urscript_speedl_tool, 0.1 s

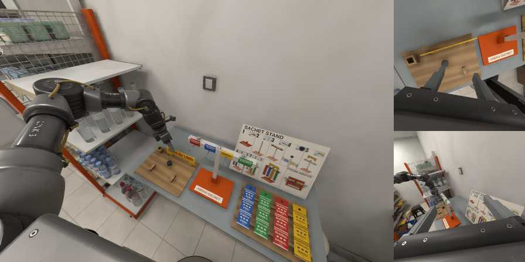R 499 292 154, -57 7 82, 82 3 57, 110. L -149 528 500, 24 97 1, 53 -12 -84, 65. Base. Head 17 40. Camera 739, 0 64 77, 100 0 0

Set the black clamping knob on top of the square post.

speedl(in_tool([0.000, 0.000, 0.000, 0.00, 0.00, 0.00]), a=5) # right
rq_move(0) # right
speedl(in_tool([-0.045, -0.073, 0.139, 0.21, -0.19, -0.64]), a=5) # left
rq_move(105) # left
set_base([0.000, 0.000, 0.00])
set_head([0.00, 0.00])
